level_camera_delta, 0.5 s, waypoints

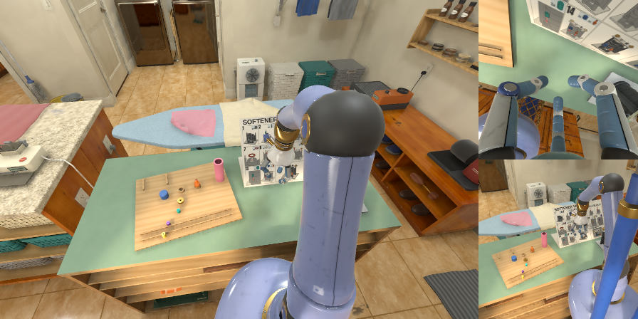R 139 591 491, -1 100 0, 100 1 -1, 37, tips 0 -27 146, 23 13 146, -23 13 146. Base. Camera 750, 0 72 69, 100 0 0

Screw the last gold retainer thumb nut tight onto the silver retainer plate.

R380530490504400501499t500500500i500500500m500500500 B500500500
